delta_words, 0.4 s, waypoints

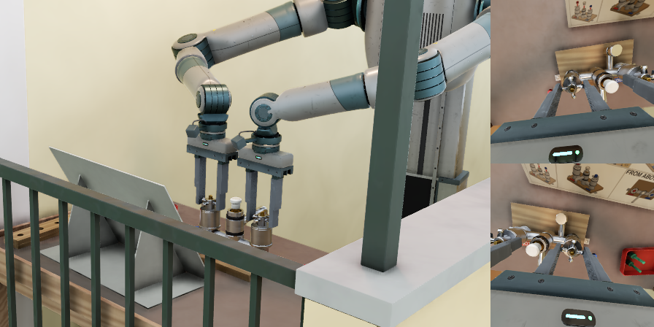R -61 582 1746, 0 100 0, -76 0 64, 56. L 64 581 1640, 0 100 0, -76 0 65, 56. Base. Camera 701, 1 26 96, 100 -4 0

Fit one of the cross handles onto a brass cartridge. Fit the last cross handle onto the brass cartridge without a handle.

R down 7 tipaway 0 close 13 L down 7 tipaway 0 close 13 B500500500
